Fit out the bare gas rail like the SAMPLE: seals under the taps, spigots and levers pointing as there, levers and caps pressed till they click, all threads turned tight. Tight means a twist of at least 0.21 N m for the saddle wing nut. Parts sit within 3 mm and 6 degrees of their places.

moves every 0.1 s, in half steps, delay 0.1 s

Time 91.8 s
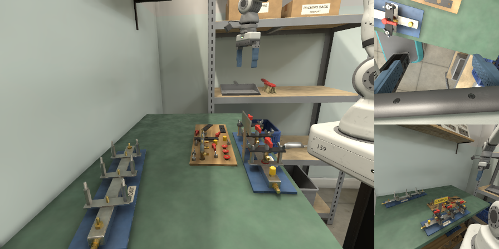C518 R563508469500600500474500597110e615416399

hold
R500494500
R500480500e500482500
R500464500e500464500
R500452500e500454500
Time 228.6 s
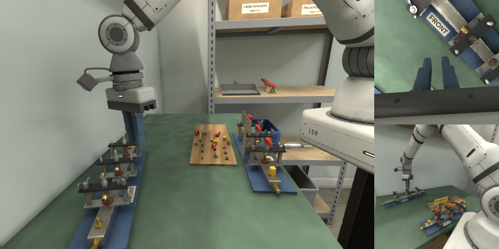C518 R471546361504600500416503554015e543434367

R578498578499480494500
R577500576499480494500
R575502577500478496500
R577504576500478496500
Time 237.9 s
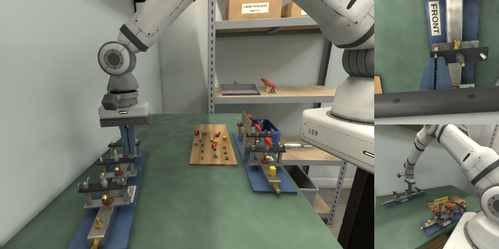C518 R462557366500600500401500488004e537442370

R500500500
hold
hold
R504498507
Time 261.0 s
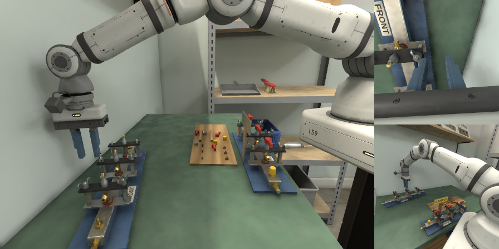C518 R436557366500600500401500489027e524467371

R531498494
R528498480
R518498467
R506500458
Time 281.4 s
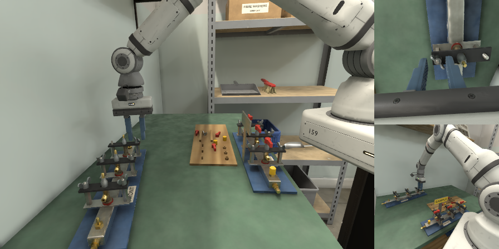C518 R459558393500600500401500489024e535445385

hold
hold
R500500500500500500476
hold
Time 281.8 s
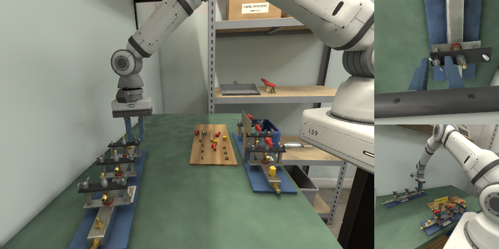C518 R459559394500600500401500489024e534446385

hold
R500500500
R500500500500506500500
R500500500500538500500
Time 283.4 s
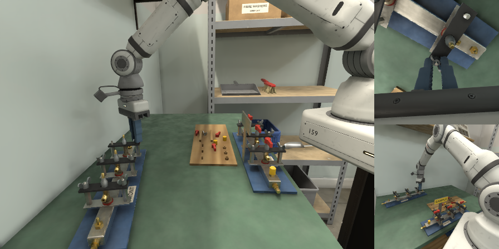C518 R459559393501600499433501574012e534446385

hold
R500500500
R500496500
R500484500
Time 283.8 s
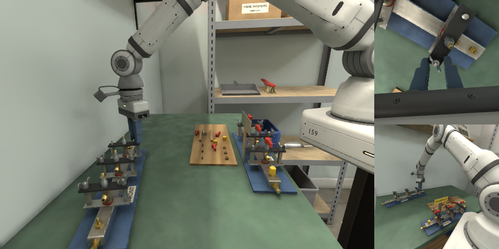C518 R459559393500600500433500575022e534446385

R505470504500504500493
R524472523500520500500
R546482545500536500500
R563492563500550500500
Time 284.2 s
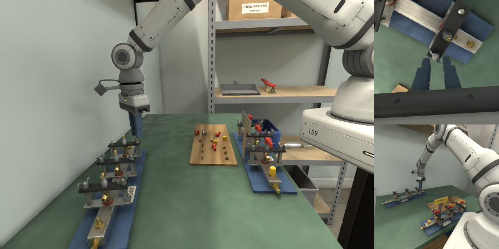C518 R461555395500600500438500579015e537442386

R575500573500558500500
R579506575500562500500
R580508577500562500500
R580510577500560500500
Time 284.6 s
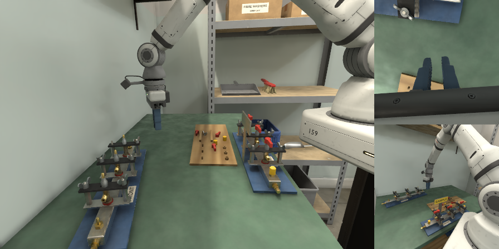C518 R476554410499600500474500597015e544434394

R579512575502560499500
R579514575501560497500
R577516576499562498500
R577518576500562500500
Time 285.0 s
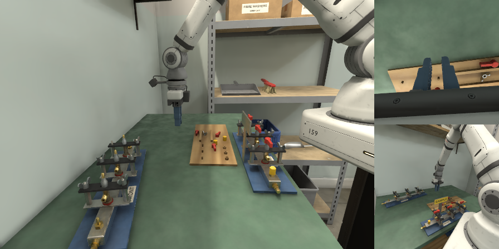C518 R493557426500600500519500598015e551429403

R576518574502560499500
R568518565502552499500
R556518556500546500500
R543518545500536500500
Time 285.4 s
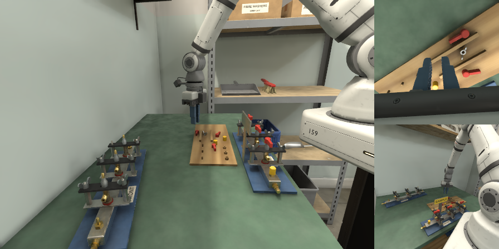C518 R509561442500600500559500581015e557428412

R535516533500528500500
R523514521502520499500
R514512513502512499500
R506508506500506500500
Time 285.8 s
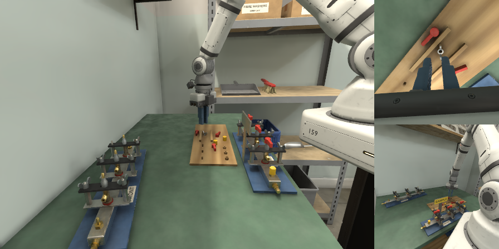C518 R516565449500600500576500565015e560429418

R501504502500504500500
R500502500
hold
hold
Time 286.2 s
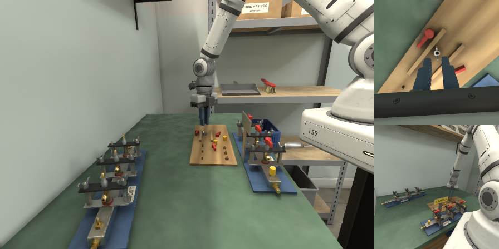C518 R517566450500600500578500563015e559430419

hold
R500506500
R500514500
R501522502500498500500
R503526501
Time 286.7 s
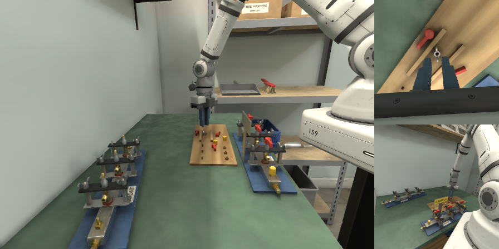C518 R517567450500600500578500563015e559431419

R502526499
R500524500
R498518501
R500512500
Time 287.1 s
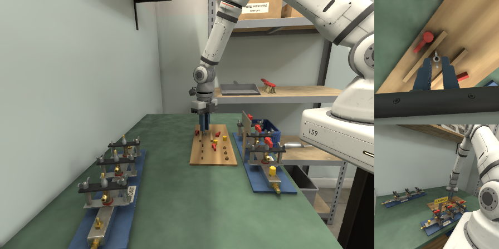C518 R517573450500600500577500563015e556434421

R502506499
R500504500
R500502500
hold
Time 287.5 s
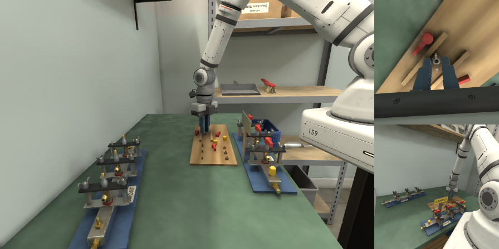C518 R517575450500600500577500563015e555436422

R500498500500500500485
hold
R500500500
hold
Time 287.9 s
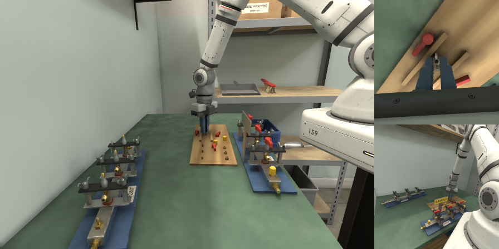C518 R517575450500600500577500563005e555436422

hold
hold
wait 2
R500486500
R495468496
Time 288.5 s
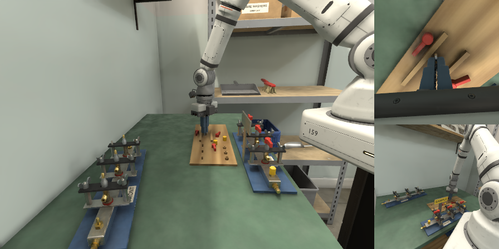C518 R517575450500600500577500563002e555435422

R480454484500504500500
R462452469500506500500
R441452455499508498500
R429454446499508498500
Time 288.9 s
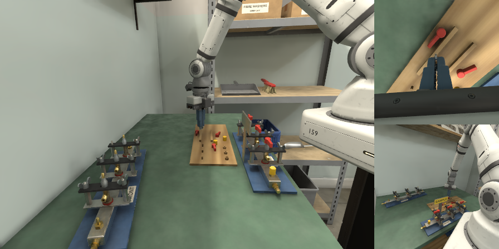C518 R511565446500600500579500561002e557431417

R423456440500508500500
R422462438498508501500
R419466437498508501500
R418470438500508500500
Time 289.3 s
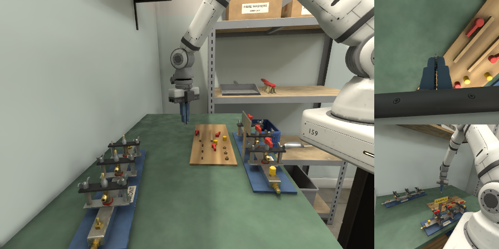C518 R495556433500600500583500556002e553429407

R418472438500508500500
R418472436499508503500
R418474436499508503500
R417478437500508500500
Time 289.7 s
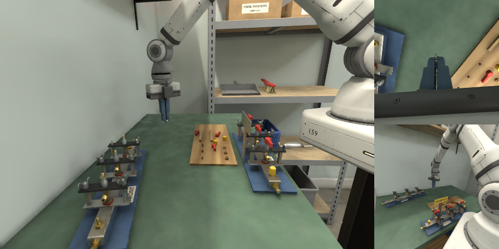C518 R477550419500600500586500551002e547432399

R414482436500508500500
R416486435500508500500
R416488435498508501500
R417494437499508503500
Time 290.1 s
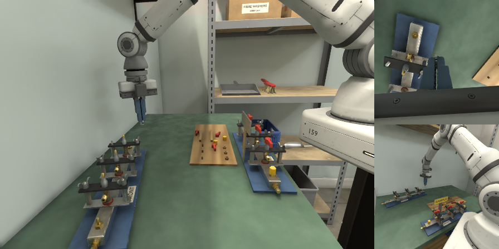C518 R459546405501600500589499546002e539440391

R425502443501508502500
R439508452500506500500
R454516464498506501500
R466522476
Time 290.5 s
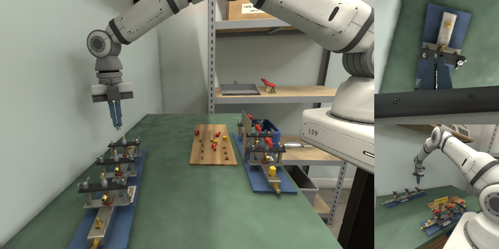C518 R444547394501600500591499541002e530452385

R481520486
R492516493501502502500
R497510499
R500506500
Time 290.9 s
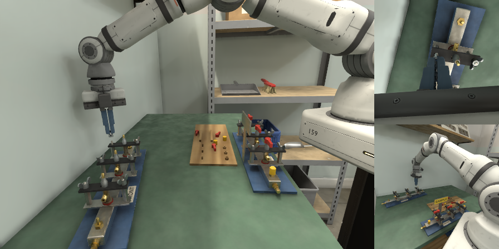C518 R440551391500600500592500539002e527459384

hold
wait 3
R500500500
R502502499
R501506497
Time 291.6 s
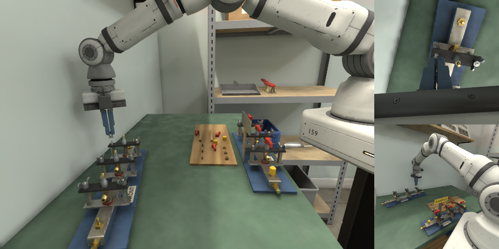C518 R440552391500600500592500539002e527459384

R501506497
R501506497
R502508499
R500510500
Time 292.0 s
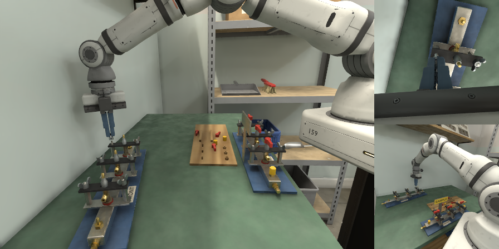C518 R440553391500600500592500539002e527459383

R500510500
R500510500
R500510500
R500508500
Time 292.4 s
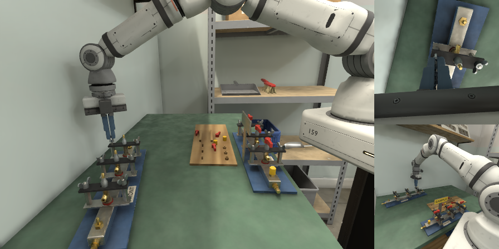C518 R440555391500600500592500539002e526460383

hold
R502502499
hold
hold
R502502499499500498525
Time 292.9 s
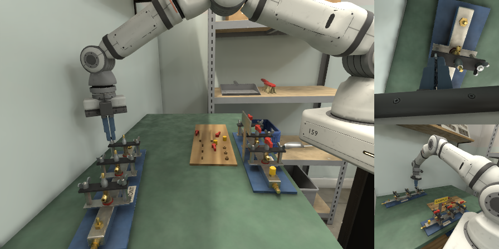C518 R440556391500600500592500539002e526461383

hold
hold
hold
R500500500
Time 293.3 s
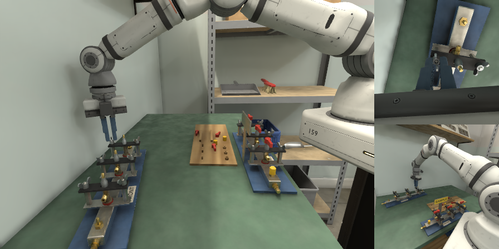C518 R440557391500600500592500539014e526461383

hold
R500498491498500505500
R497496474494500515500
R492492465490500519500
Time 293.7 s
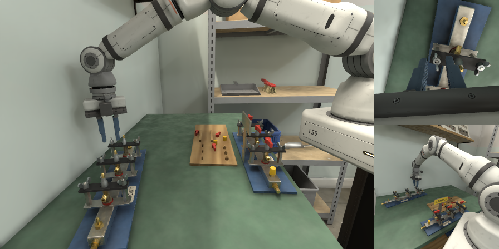C518 R440557390499600499592501539027e526461383

R483492470491500521500
R476496486493500516500
R469498499496500509500
R469500515
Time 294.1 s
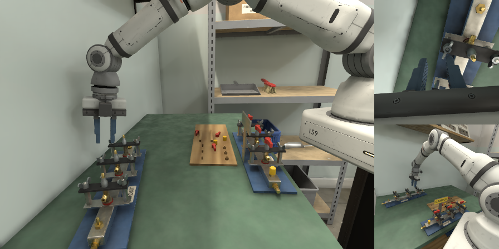C518 R437556385486599494591515538028e528455382

R473500529
R486500537
R500500541
R515500531
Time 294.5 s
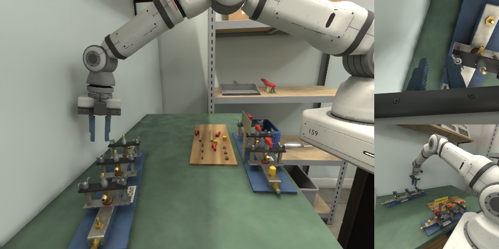C518 R432556389485599493591517538027e526460385

R525500516
R531500503
R536500491
R529498474
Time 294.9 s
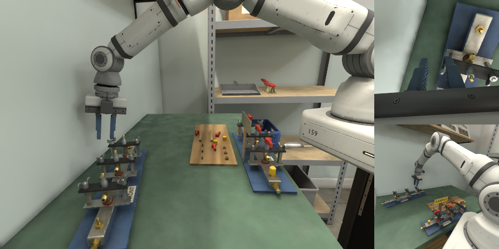C518 R436556392484598493591518538027e529456387

R521502463
R513506458
R497510463
R478508480
